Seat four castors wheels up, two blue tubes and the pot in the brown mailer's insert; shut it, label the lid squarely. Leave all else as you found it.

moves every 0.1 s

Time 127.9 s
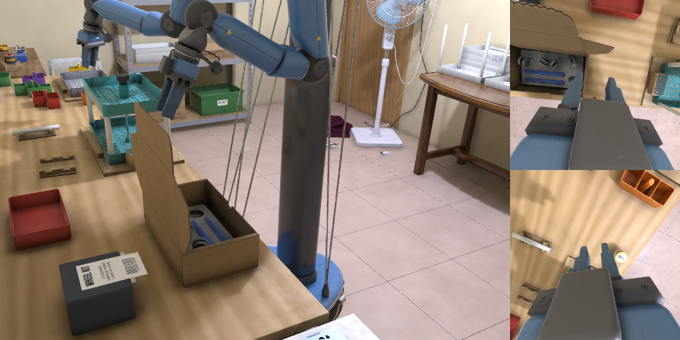C525 R350608701475596510546503589024e438562665 L449593518462591483461501592043e539571559

R521518505498503495540
R528523506497503492540
R534527507496504491535
R536527507496505491500
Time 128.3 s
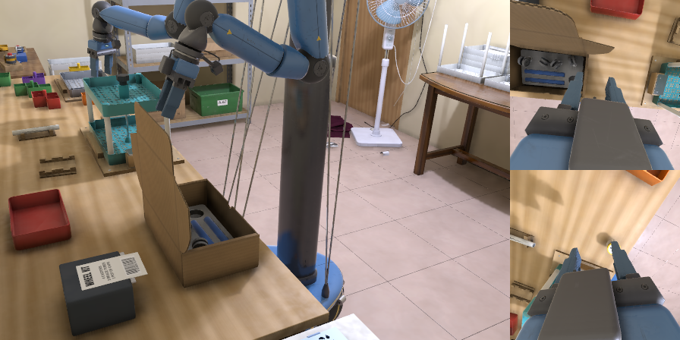C525 R362618704487599506551502586064e442564666 L449593518462591483461501592043e539571559

R535526506496505491500
R531522505496505492500
R524516503497504494500
R516510501498502496500
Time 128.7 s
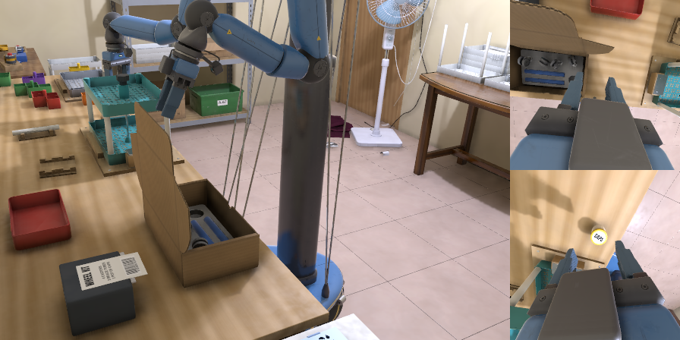C525 R374627706498600501557501582070e446566667 L449593518462591483461501592043e539571559

R508504500
R502501500
hold
hold
R500507501
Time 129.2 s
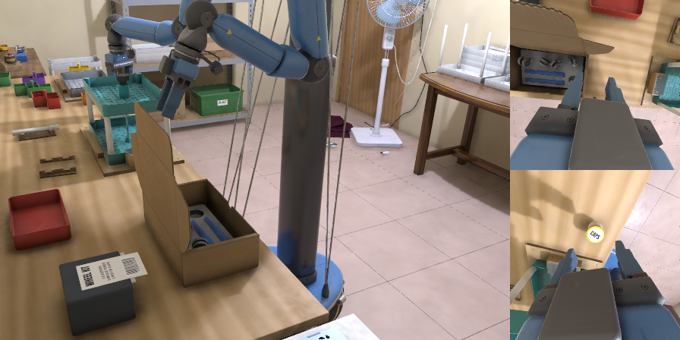C525 R377629706500600500558500581070e447566667 L449593518462591483461501592043e539571559

R500516501500499500500
R499526502500498500500
R499533502
R500532501
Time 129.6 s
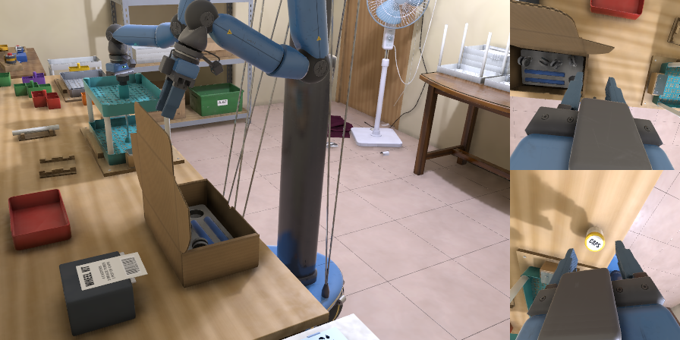C525 R377640707500600500556500583070e445565668 L449593518462591483461501592043e539571559

R500526500
R500519500
R501514500
R500508500
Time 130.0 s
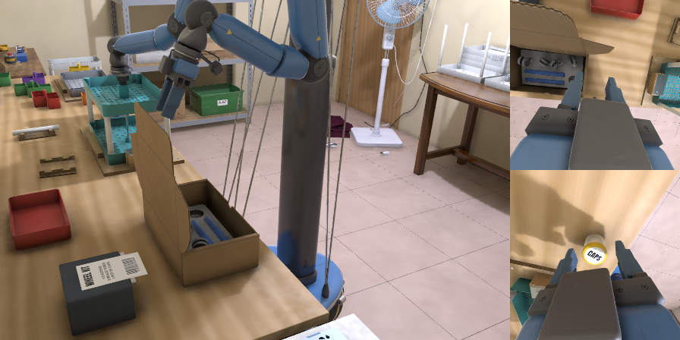C525 R377650707500600500556500583070e442563669 L449593518462591483461501592043e539571559

hold
hold
hold
R500500500500499500469
hold
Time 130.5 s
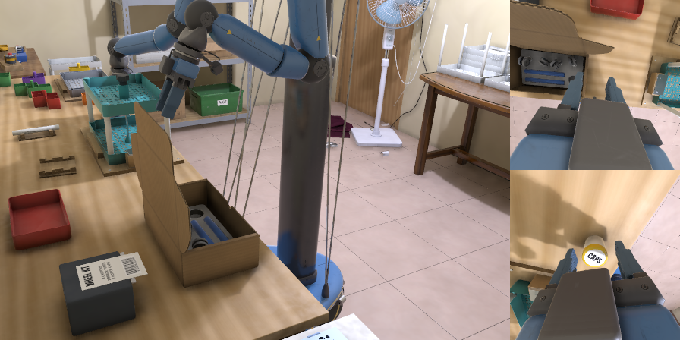C525 R377650707500600500556500583070e442563670 L449593518462591483461501592043e539571559

R500499500
hold
hold
hold
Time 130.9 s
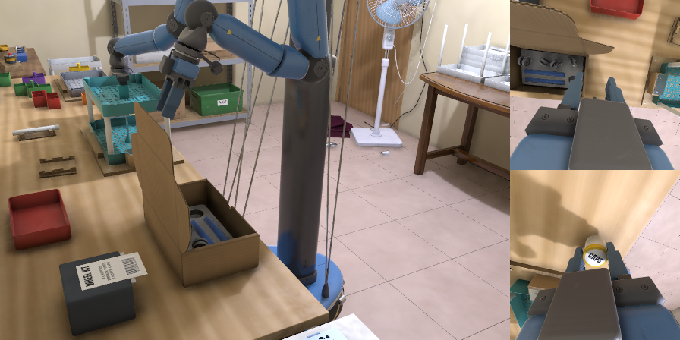C525 R377650707500600500556500583041e442563670 L449593518462591483461501592043e539571559

R500495500500500500497
R500487500
R499477498
R497469495499498500500
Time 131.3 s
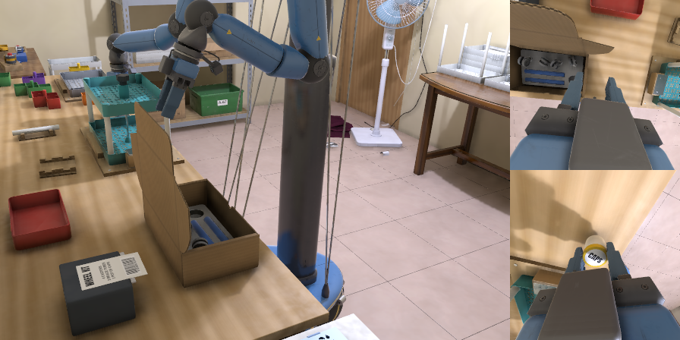C525 R377645706500600500556500583041e444564668 L449593518462591483461501592043e539571559

R492465487497495500500
R485465476495491501500
R479467469494488502500
R475469466495487503500
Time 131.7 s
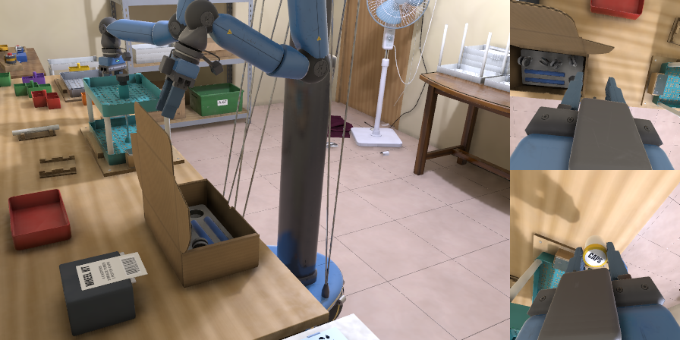C525 R371630697499600493545507589041e443565666 L449593518462591483461501592043e539571559

R472472466498488505500
R470474467501488507500
R469474468502489508500
R468473469503490508500
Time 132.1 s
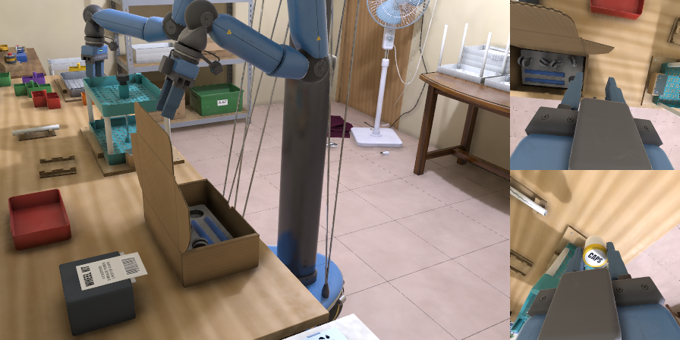C525 R358618683491599493527509596041e439564662 L449593518462591483461501592043e539571559

R469472469504489507500
R472472468504488505500
R477472466503488503500
R483471463503488502500
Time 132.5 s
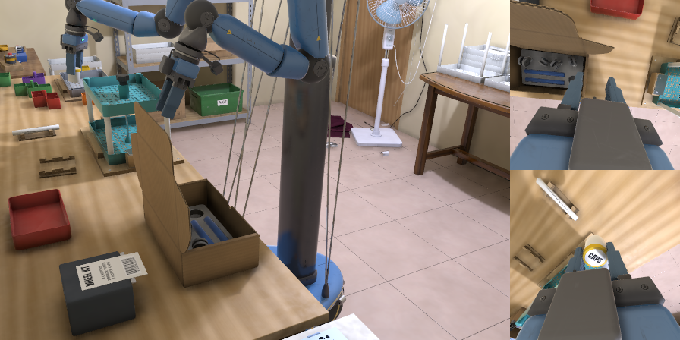C525 R345605668484599496509505599041e433561657 L449593518462591483461501592043e539571559

R491472460503489501500
R498473457503490501500
R504476456502491502500
R508480455501492503500
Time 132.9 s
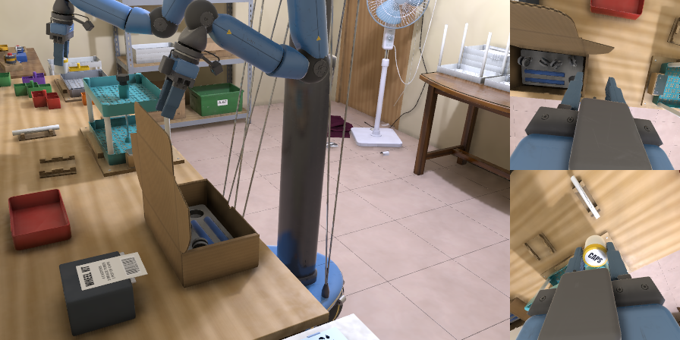C525 R343595652482598498495501600041e430560650 L449593518462591483461501592043e539571559

R511483453501492503500
R512485452500491503500
R511487453499490503500
R509489455498489503500
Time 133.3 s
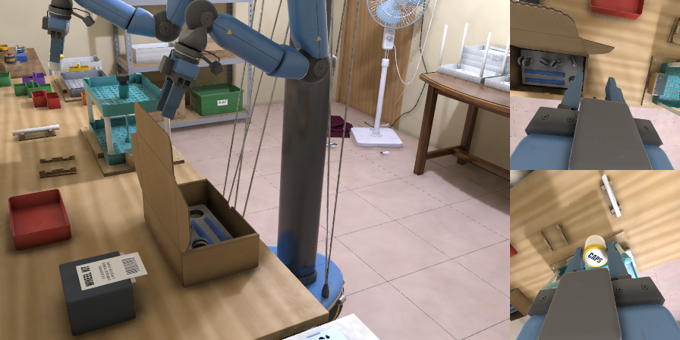C525 R348587629477597496480499598041e434562642 L449593518462591483461501592043e539571559

R507492462498490502500
R505495473499493501500
R503497485499495501500
R501498494
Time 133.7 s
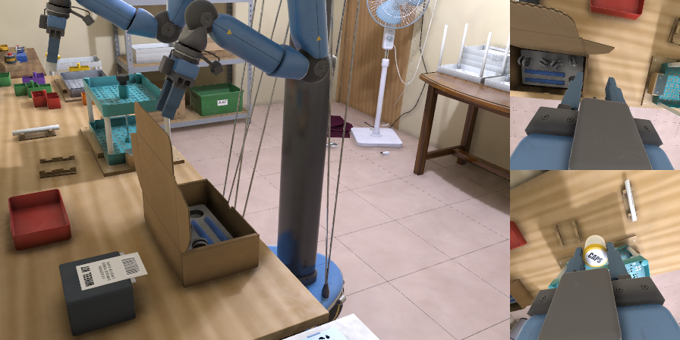C525 R350584616476597492469500595041e435562639 L449593518462591483461501592043e539571559

hold
hold
hold
B500502500
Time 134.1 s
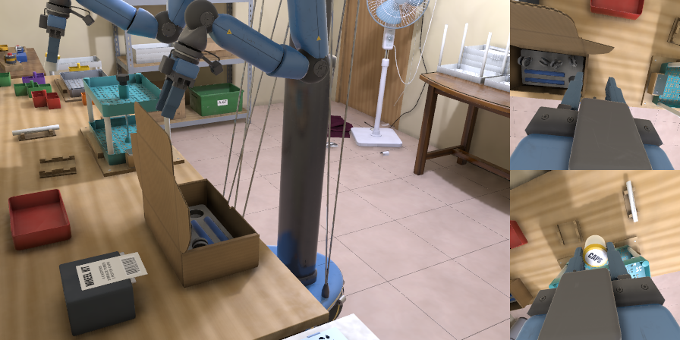C525 R350584616475596491468501595041e435562639 L449593518462591483461501592043e539571559

B498506500
B496512500
B495518500
B493524501
